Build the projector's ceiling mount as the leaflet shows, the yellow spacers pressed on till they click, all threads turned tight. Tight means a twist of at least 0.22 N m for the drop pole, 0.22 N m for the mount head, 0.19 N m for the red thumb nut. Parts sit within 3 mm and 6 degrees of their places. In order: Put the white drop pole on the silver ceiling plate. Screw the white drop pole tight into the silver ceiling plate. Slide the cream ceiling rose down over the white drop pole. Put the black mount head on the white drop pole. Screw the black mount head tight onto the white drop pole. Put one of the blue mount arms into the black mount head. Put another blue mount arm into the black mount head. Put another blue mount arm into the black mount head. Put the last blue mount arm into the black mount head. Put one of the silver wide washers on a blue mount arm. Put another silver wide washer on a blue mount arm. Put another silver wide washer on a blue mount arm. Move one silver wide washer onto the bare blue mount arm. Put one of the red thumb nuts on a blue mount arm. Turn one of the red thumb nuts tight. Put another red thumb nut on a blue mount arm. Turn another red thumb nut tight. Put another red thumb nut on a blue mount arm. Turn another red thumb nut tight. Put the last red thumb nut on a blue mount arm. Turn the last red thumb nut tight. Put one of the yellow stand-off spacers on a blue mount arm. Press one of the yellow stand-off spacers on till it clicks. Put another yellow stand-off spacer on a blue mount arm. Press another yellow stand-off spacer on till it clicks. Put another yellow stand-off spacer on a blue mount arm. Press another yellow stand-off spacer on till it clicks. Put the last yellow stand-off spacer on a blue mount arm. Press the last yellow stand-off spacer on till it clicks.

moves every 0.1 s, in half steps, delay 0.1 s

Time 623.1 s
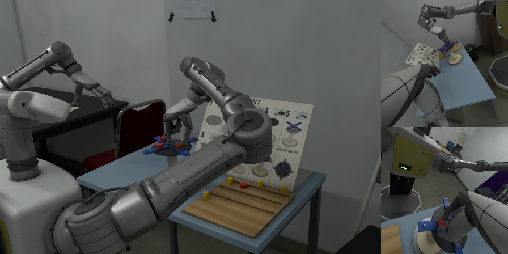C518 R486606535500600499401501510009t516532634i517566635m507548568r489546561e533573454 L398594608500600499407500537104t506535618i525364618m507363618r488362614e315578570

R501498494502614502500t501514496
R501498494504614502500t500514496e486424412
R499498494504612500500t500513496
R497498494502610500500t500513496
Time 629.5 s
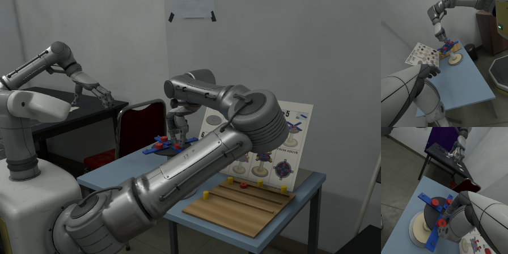C518 R486606535500600499451501587009t516532634i517567635m507547569r489545561e532556432 L398594608500600499407500537104t506535618i525364618m507363618r488362614e314578570

R497498494502612500500t501513496
R497498494502612498500t501513496e441434529
R496498496502612498500t501512496
R496498496500614498500t500512497e418438567
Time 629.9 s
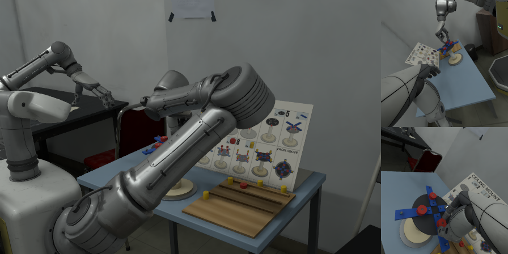C518 R486606534499600500528501596009t516533633i516568635m507548568r489547560e522542431 L398594608500600500407500537104t506535618i525364618m507363618r488362614e315578570

R496498496500614498500t500512497
R496496496498614498500t500512497e400448584
R498496496498614498500t500512496
R498498498498616498500t500512496
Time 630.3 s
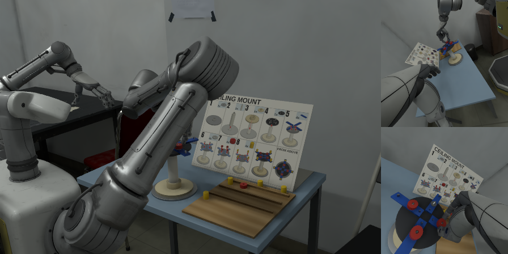C518 R486606534498600501588501547009t516533634i516568635m507548568r489547560e505531444 L398594608500600500407500537104t506535618i525364618m507363618r488362614e315578570

R496498498498614498500t500512497e406490588
R496496496498614498500t500513497
R498498496498614498500t500513497e407504578
R498498498498604500500t500513496e418512569
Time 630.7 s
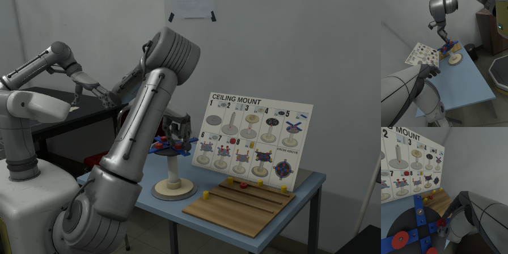C518 R486606534499600501595501468009t516533634i517568635m507548568r489547560e487527460 L398594608500600500407500537104t506535618i525364618m507363618r488362614e315578570

R496496498498588500500t500513496
R498496498498560500500t500506498i501493498e462516541
Rt500499500i500499500
R496494498500508498500i500501500
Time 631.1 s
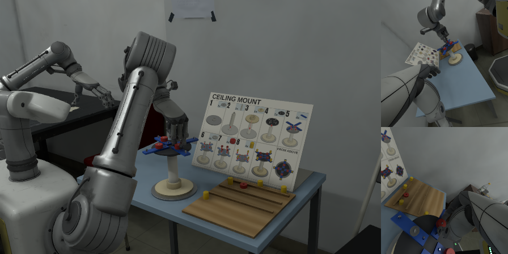C518 R486606534499600500559501419010t516532634i517567635m507548568r489547560e475529471 L398594608500600500407500537104t506535618i525364618m507363618r488362614e315578570

R498492496t500499500
R500492496500482500500t500499500i500500499
R500494498500452500500t500498500i500500499
R500496498500424500500t499496500i500503500
